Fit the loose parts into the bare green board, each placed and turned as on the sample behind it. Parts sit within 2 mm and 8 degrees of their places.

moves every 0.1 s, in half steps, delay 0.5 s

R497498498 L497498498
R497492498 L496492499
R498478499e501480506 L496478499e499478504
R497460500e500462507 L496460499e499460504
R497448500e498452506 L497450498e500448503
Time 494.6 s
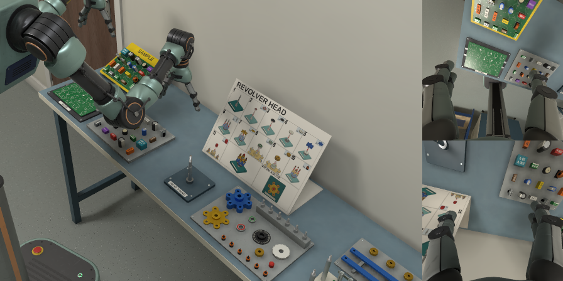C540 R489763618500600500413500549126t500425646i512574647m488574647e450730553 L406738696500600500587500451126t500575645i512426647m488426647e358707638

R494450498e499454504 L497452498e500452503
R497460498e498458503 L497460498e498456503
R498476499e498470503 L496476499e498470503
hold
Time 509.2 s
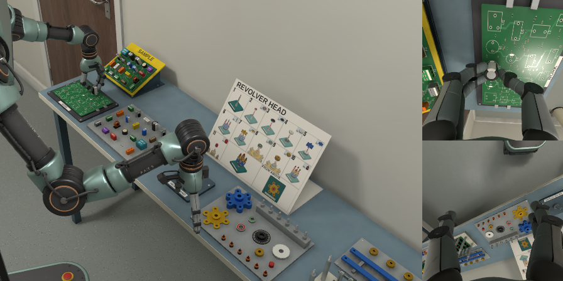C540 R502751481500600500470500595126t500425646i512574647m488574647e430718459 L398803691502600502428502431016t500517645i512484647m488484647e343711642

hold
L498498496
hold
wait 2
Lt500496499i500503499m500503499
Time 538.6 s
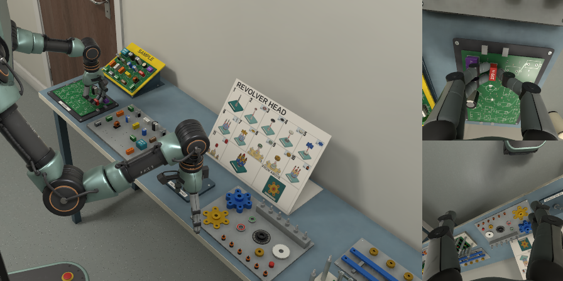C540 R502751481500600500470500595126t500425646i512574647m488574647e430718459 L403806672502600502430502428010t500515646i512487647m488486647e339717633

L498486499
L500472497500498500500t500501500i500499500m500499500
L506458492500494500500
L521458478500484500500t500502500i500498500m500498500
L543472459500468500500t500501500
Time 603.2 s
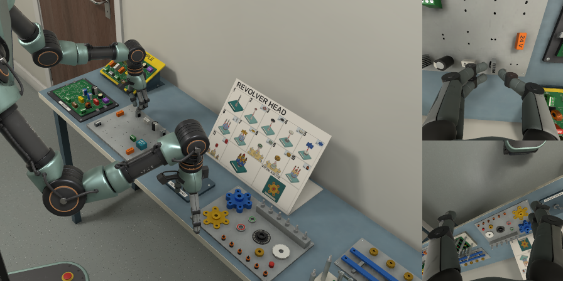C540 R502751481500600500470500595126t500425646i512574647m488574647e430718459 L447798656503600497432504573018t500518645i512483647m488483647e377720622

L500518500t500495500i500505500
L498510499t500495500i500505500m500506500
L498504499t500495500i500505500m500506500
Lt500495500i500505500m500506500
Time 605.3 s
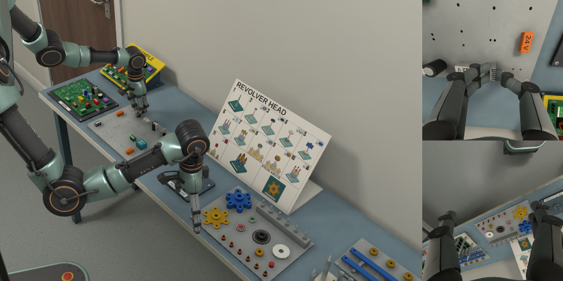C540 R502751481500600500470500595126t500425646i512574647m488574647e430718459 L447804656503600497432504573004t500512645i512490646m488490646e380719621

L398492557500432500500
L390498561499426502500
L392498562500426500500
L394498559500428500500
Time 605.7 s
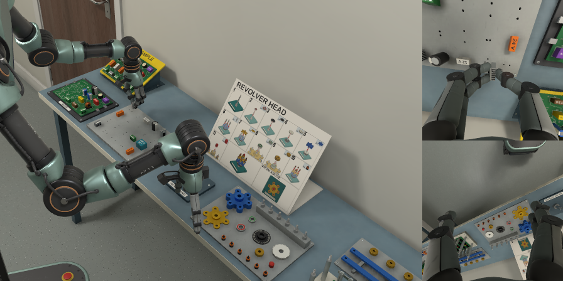C540 R502751480500600500470500595126t500425646i512574647m488574647e430718459 L442795659503600498424504564004t500512645i512490646m488490646e371721624

L390498561500426503500
L394498559499428502500
L394500559500428500500
L404508553500434500500
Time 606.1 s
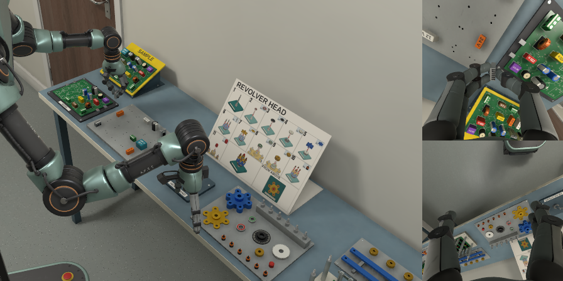C540 R502751481500600500470500595126t500425646i512574647m488574647e430718459 L422792671503600499403503522004t500512645i512490646m488490646e351718634

L416520547502442501500
L441532533502458501500
L464536518500476500500
L485530507500490500500
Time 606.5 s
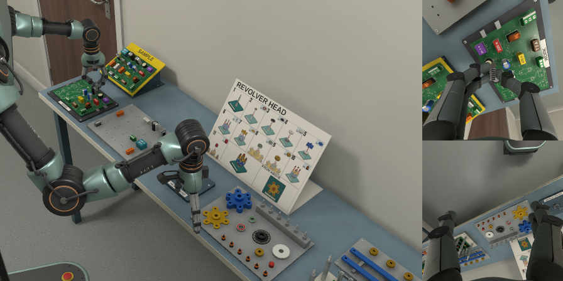C540 R502751481500600500470500595126t500425646i512574647m488574647e430718459 L400792683502600501404503471004t500512645i512490646m488490646e334707644

L494518501
hold
L498500496500500500500
hold
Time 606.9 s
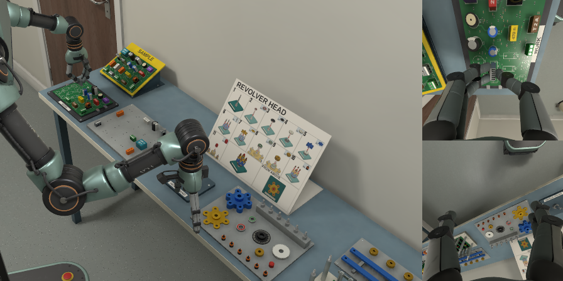C540 R502751481500600500470500595126t500425646i512574647m488574647e430718459 L383796694501600502424503435004t500512645i512490646m488490646e328700648

hold
hold
hold
L501496498
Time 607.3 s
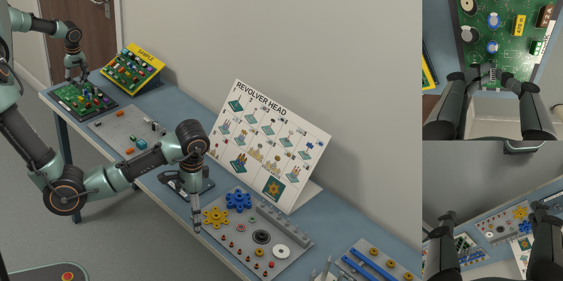C540 R502751481500600500470500595126t500425646i512574647m488574647e430718459 L382801695501600502427502432004t500512645i512490646m488490646e330703646

L501494498
hold
hold
hold
L497504498500502500500
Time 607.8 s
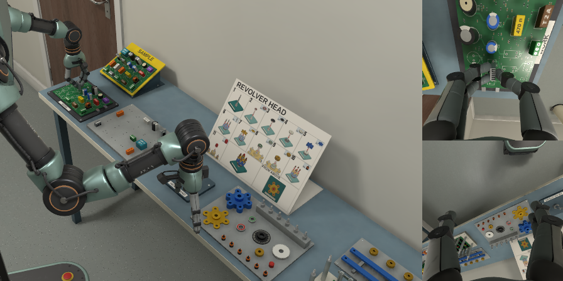C540 R502751481500600500470500595126t500425646i512574647m488574647e430718459 L382801694501600502427502432004t500512645i512490646m488490646e330703646

L497510498500504500500
L500510497
L502506497
L501502498
L499500502
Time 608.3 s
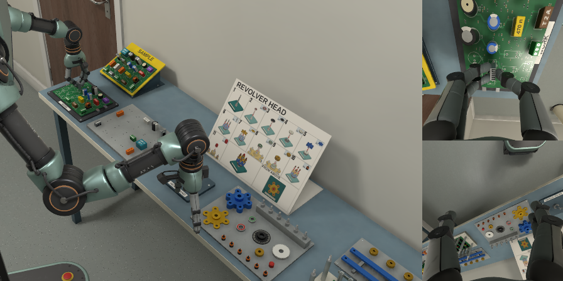C540 R502751481500600500470500595126t500425646i512574647m488574647e430718459 L382801694501600502426502432004t500512645i512490646m488490646e330703646

L496498502
L496498499
L495498496
L496498495
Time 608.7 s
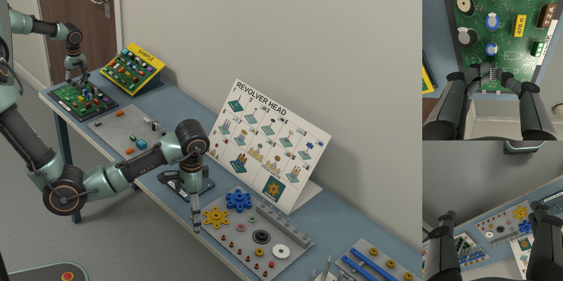C540 R502751481500600500470500595126t500425646i512574647m488574647e430718459 L382803694501600502426502433004t500512645i512490646m488490646e331705645

L498500496
L498502499
L500502500
hold
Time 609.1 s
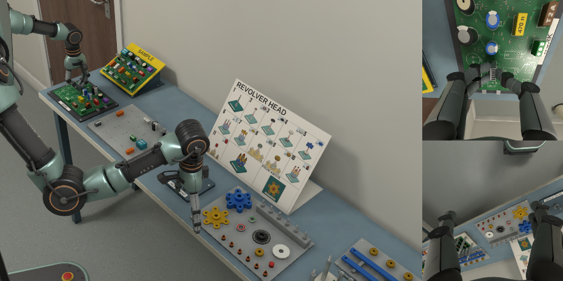C540 R502751481500600500470500595126t500425646i512574647m488574647e430718459 L382803695501600502426502433004t500512645i512490646m488490647e332705645

hold
hold
Lt500496499i500503499m500504499
Lt500500501i500501500m500501500
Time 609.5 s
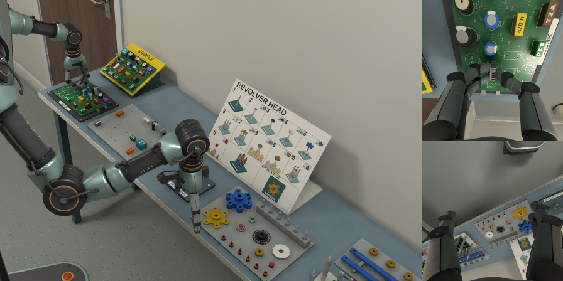C540 R502751481500600500470500595126t500425646i512574647m488574647e430718459 L381804694501600502426502433004t500512645i512490646m488490646e331705645

Lt500501500i500498500m500498500
Lt500502499i500497500m500497500
Lt500503499i500497500m500497500
hold
Lt500501500i500498500m500497500
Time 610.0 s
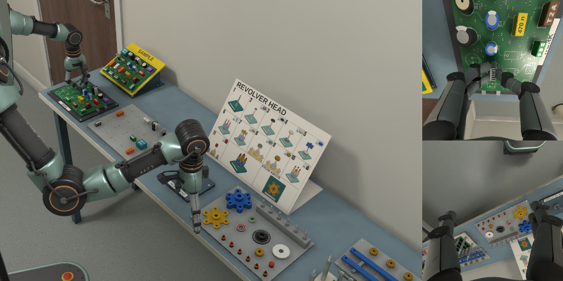C540 R502751481500600500470500595126t500425646i512574647m488574647e430718459 L382804694501600502426502433005t500512645i512490646m488490647e332705645

hold
L500492497t500500501
L498486499i500499500
L501472496t500502500i500498500m500499500
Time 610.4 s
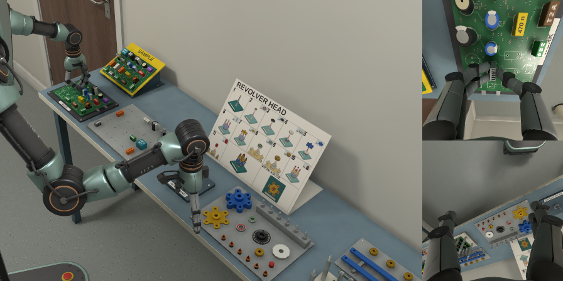C540 R502751481500600500470500595126t500425646i512574647m488574647e430718459 L382804694501600502426502433010t500514645i512487646m488488647e332705645

L506460492500496500500m500499500
L525458479500488500500t500502500i500498500m500498500
L549474461500474500500
L574488443498462499500t500501500
L596494427500452497500t500501500i500499500m500499500
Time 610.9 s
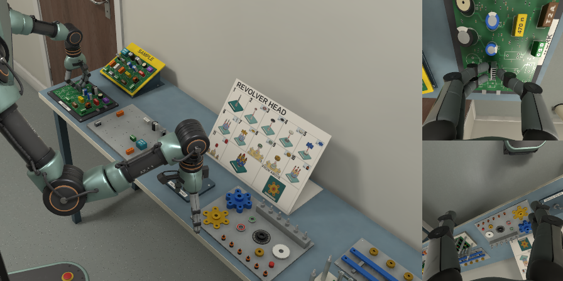C540 R502751481500600500470500595126t500425646i512574647m488574647e430718459 L382803694501600502426502433013t500516646i512485646m488485647e331705645

L612496419500446497500
L616498414498442499500
L617498412498442499500
L613498414501442498500
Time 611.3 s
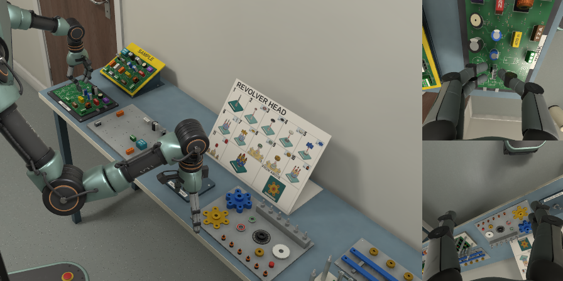C540 R502751481500600500470500595126t500425646i512574647m488574647e430718459 L387796690501600502432502427017t500518645i512483647m488483647e329702647

L613498414501442498500
L613498414500442497500
L612498416500444497500
L615498416500442497500
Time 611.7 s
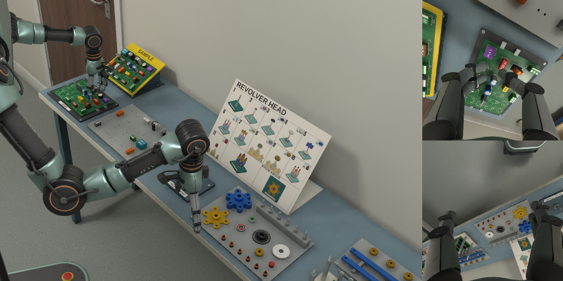C540 R502751481500600500470500595126t500425646i512574647m488574647e430718459 L409796675502600501463502407019t500518645i512483647m488483647e341714637

L616498414501442498500
L616498414501442498500
L607496420501446498500
L597496425501450498500
